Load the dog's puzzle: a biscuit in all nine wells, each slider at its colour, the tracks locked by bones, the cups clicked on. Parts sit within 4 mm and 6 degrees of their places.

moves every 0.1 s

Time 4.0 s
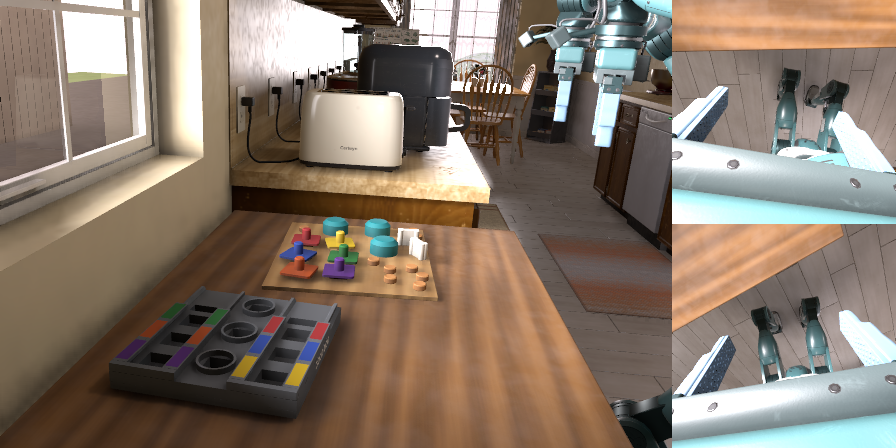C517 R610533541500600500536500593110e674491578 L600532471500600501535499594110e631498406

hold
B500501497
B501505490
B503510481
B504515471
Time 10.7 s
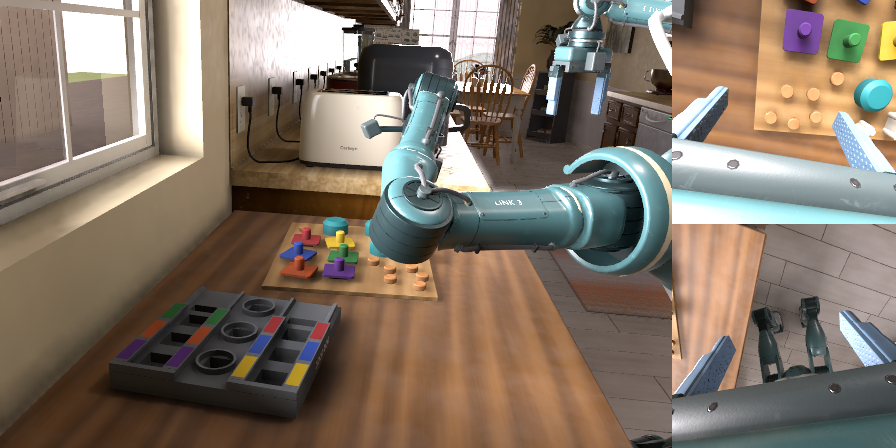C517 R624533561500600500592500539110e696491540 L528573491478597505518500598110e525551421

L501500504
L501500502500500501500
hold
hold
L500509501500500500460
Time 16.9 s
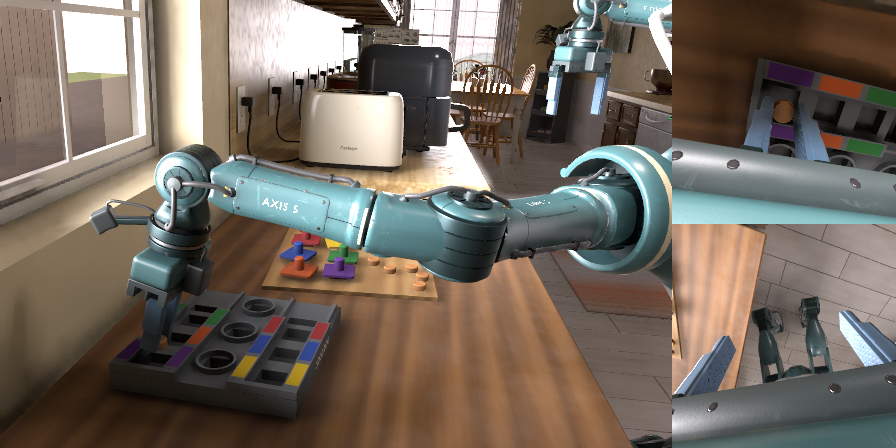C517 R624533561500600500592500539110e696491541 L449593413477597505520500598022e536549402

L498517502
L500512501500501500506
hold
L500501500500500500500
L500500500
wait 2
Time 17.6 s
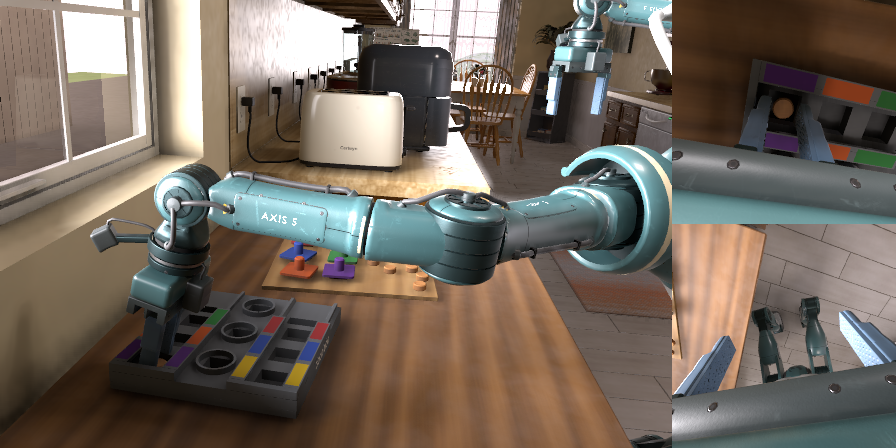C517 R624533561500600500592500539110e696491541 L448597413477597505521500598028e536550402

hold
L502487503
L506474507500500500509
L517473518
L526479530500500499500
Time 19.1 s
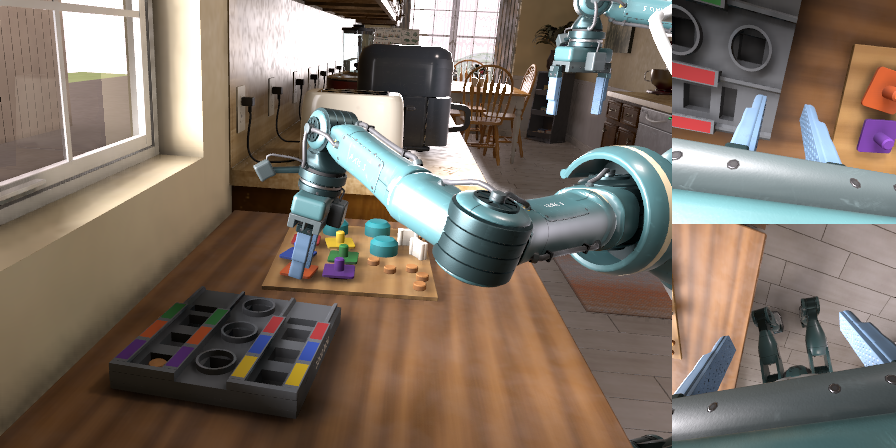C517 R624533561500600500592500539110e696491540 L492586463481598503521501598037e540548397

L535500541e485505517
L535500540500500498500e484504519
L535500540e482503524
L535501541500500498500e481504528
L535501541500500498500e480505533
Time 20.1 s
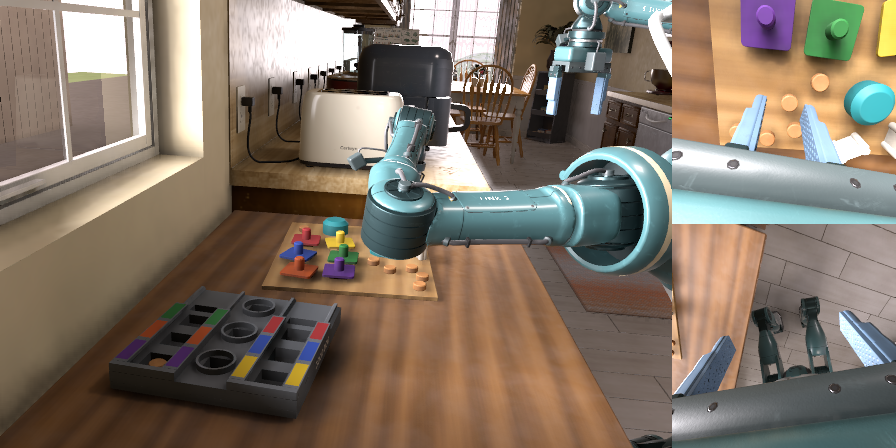C517 R624533561500600500592500539110e696491540 L528589504486599502521501598037e522554430

L508508509
hold
L500500500
hold
L500501500
L500507500
L500514500
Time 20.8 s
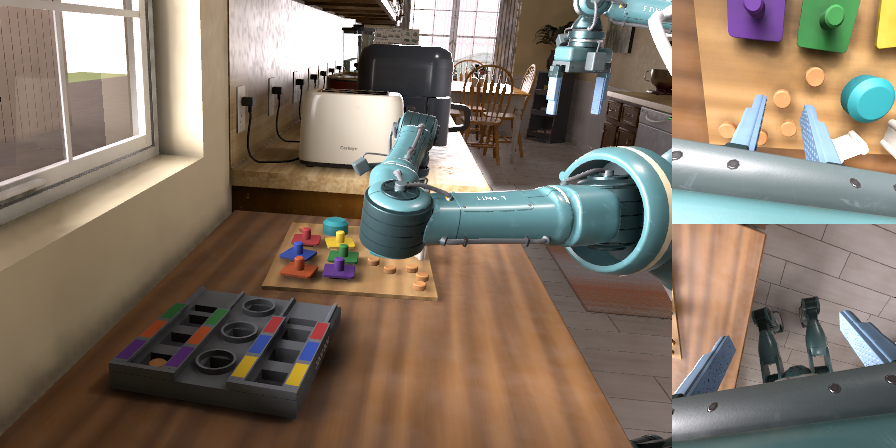C517 R624533561500600500592500539110e696491540 L529592505486599503521500598037e522554432

L500519500
L499520500501500499500
L500516500
L500510500
L500505500
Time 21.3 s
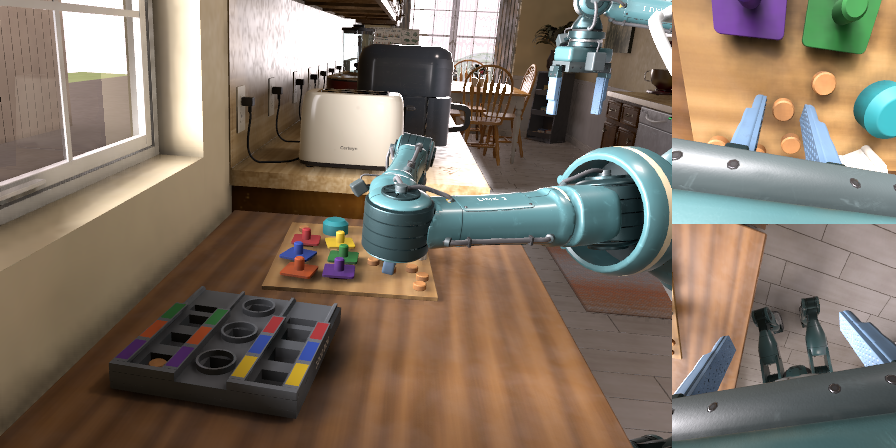C517 R624533561500600500592500539110e696491540 L529601505487599503521499598037e522555430

hold
hold
L500500500500500500482
hold
hold
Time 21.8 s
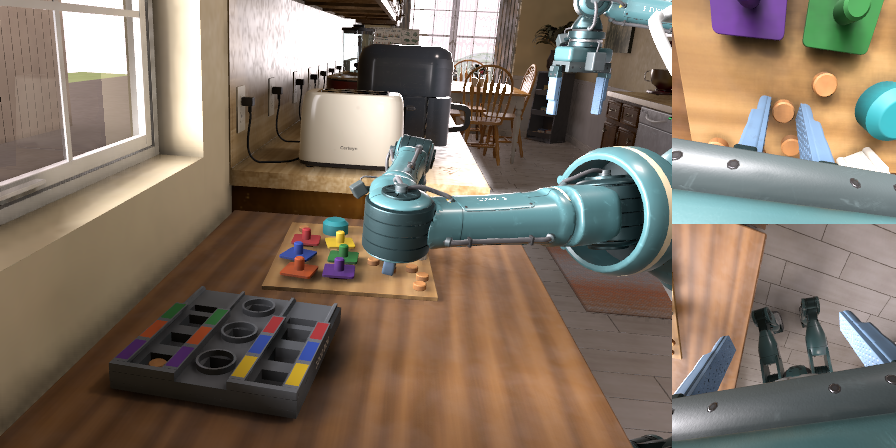C517 R624533561500600500592500539110e696491540 L529601505487599503521499598023e522555430

hold
hold
hold
L499486498
L495471495
L486465486
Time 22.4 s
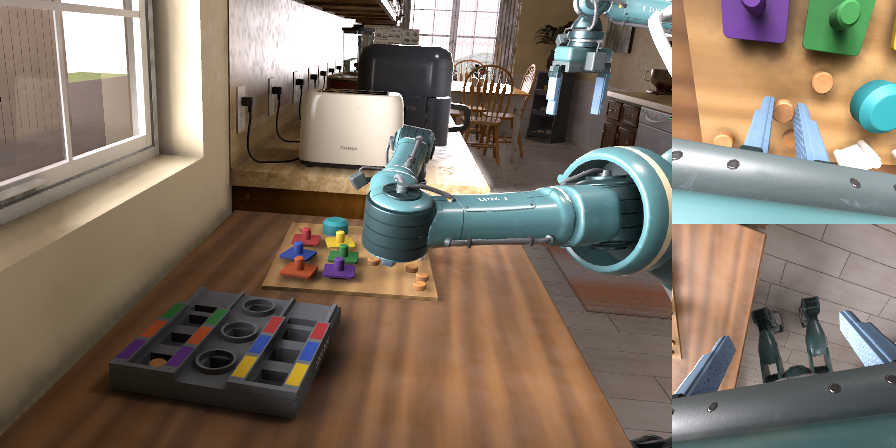C517 R624533561500600500592500539110e696491540 L528597505487599503521499598022e522554429

L476468476
L468479468
L464492463
L462499461499500501500e515496466
L461500461
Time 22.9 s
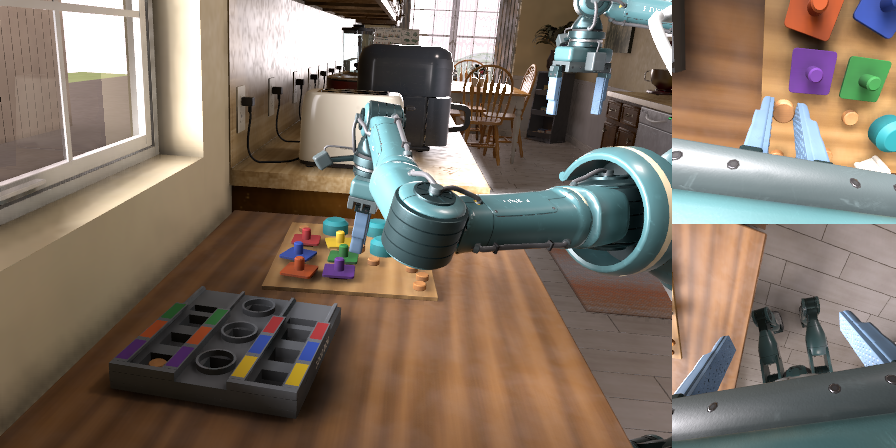C517 R624533561500600500592500539110e696491540 L511586487487599503521500598022e529551413

L461500461
L461500460
L461500461
L462500461
L462500461
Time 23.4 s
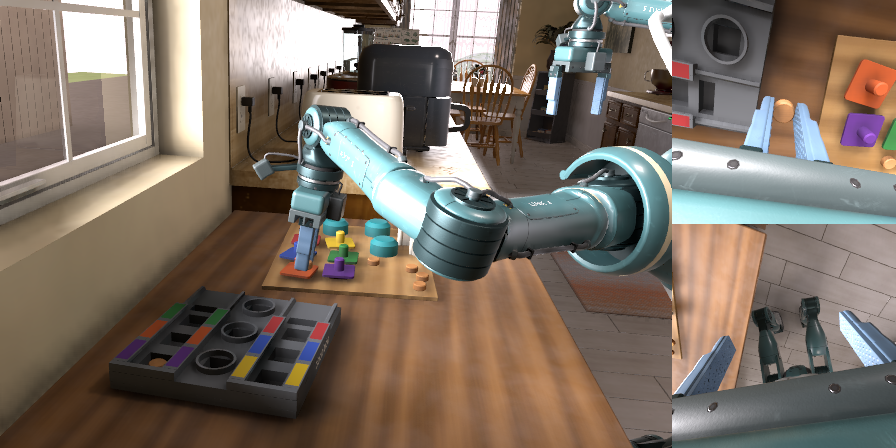C517 R624533561500600500592500539110e696491540 L491586467487599503521500598022e536549402

L461500461e503501496
L461500461
L461499462
L461499462
L462500462
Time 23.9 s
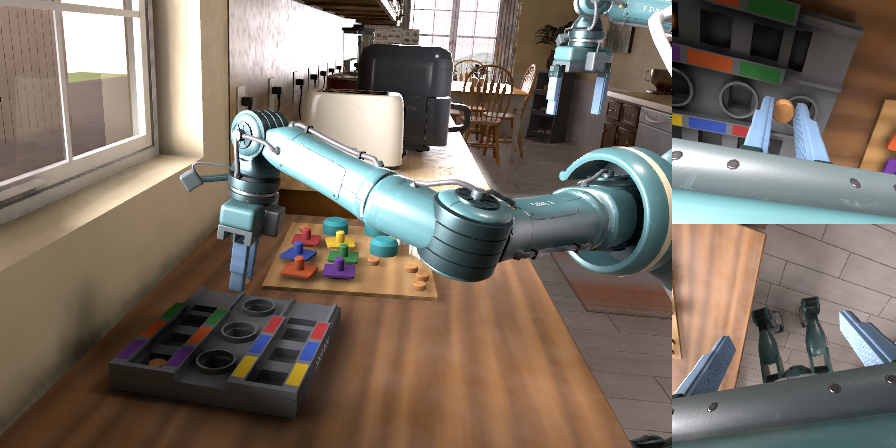C517 R624533561500600500592500539110e696491540 L468586444487599503521499598022e536549402

L461502462
L463505465
L473512475
L485516486499500501500
L493511494
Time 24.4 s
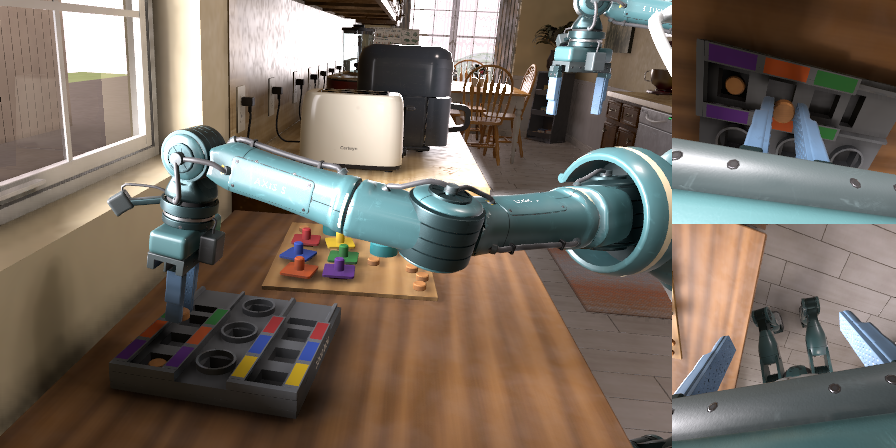C517 R624533561500600500592500539110e696491540 L452590427487599503521500598022e531549409

hold
hold
hold
L500507501
L500514502
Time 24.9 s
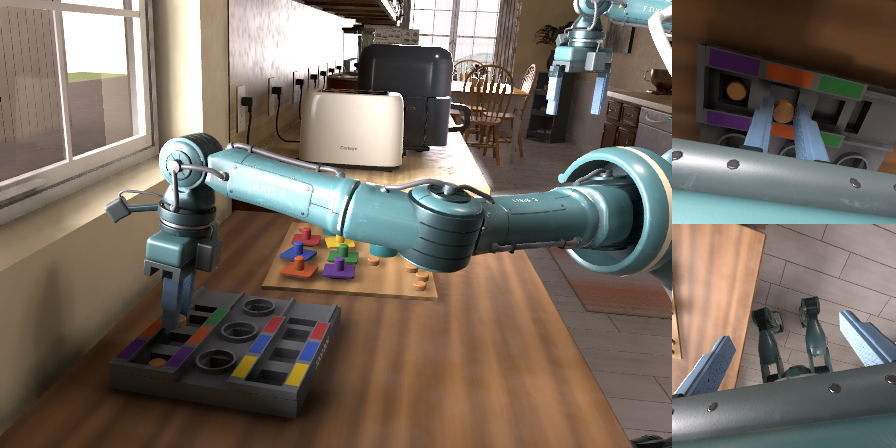C517 R624533561500600500592500539110e695491540 L451592427487599502521500598022e531549409

L500514501
L500510500501501500506
L500506500
L500502500500500500500
hold
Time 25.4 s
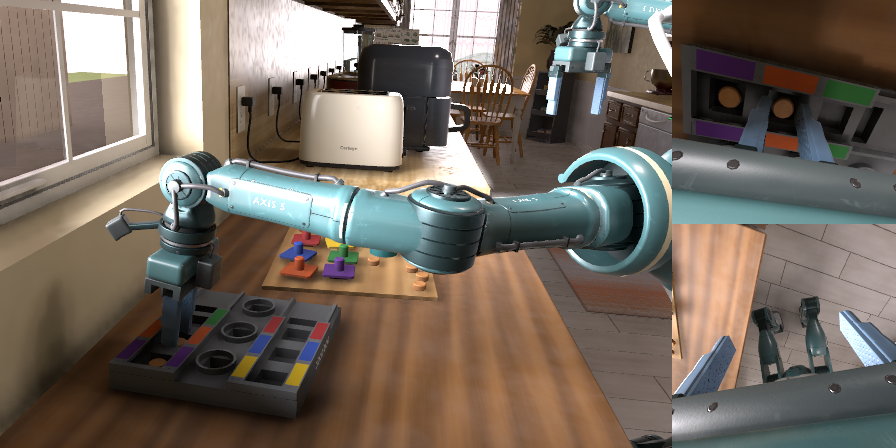C517 R624533561500600500592500539110e695491540 L451597427487599503521500598028e532550408

hold
hold
L502487503
L506474509500500500509
L516473521500500499500
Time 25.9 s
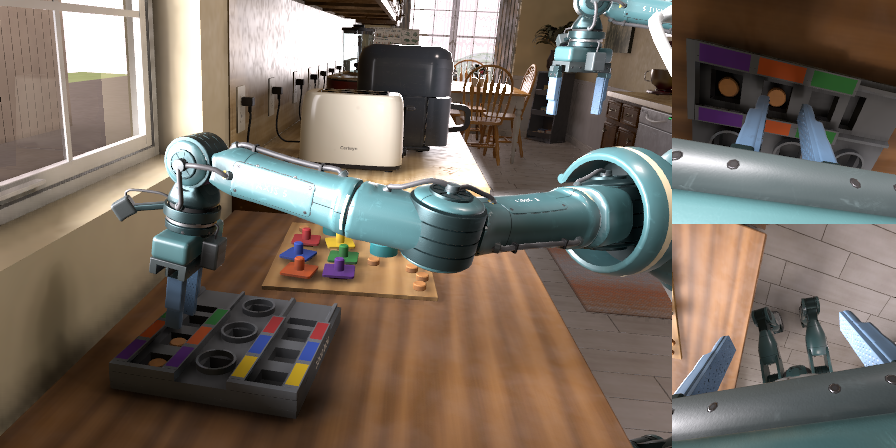C517 R624533561500600500592500539110e695491540 L452592429487599503521500598031e532549408

L526479532499500498500
L531488538499500498500e506502492
L534497541500500498500
L534501543500500498500
L535501542500500497500
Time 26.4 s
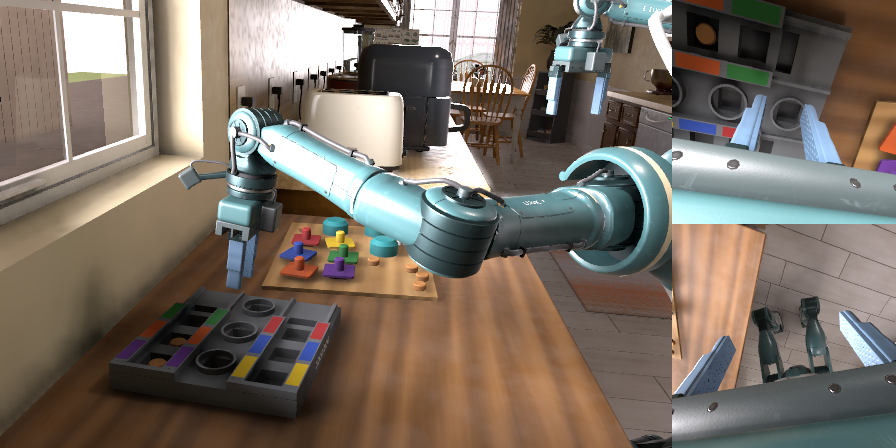C517 R624533561500600500592500539110e695491540 L469586449489599502521501598037e534549405

L535501543
L534501543500500498500
L535501543500500497500
L535500543500500497500
L534500543500500497500
